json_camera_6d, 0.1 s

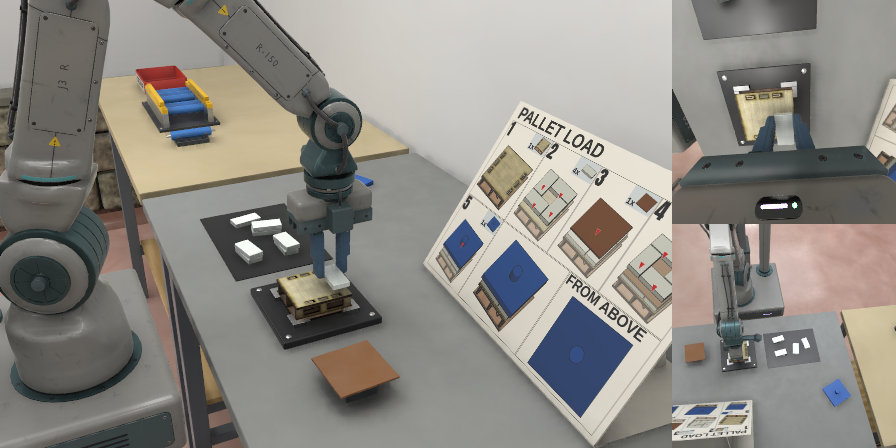R -9 61 941, 0 88 47, 91 -20 37, 25. Base. Camera 552, 0 -89 -46
{"arm": {"position": [-0.009, 0.061, 0.941], "rotation": [-0.416, -0.424, 0.805, 0.910, -0.196, 0.366], "gripper": 0.025}, "base": [0.000, 0.000, 0.000]}

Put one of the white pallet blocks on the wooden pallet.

{"arm": {"position": [-0.008, 0.067, 0.944], "rotation": [-0.415, -0.424, 0.805, 0.910, -0.197, 0.365], "gripper": 0.015}, "base": [0.000, 0.000, 0.000]}
